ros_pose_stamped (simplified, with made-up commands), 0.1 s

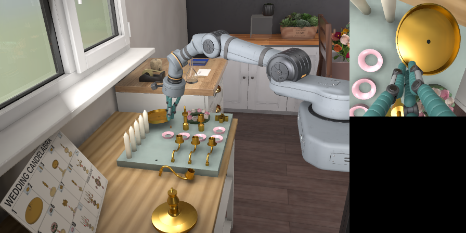R 694 -372 92, 22 -13 -97, 83 -50 25, 8. Camera 263 933 746, 27 -86 -43, -96 -27 -7
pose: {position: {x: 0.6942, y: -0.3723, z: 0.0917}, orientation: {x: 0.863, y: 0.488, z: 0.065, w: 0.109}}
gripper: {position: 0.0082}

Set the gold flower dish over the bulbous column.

pose: {position: {x: 0.6937, y: -0.3711, z: 0.1388}, orientation: {x: 0.862, y: 0.490, z: 0.066, w: 0.109}}
gripper: {position: 0.0003}
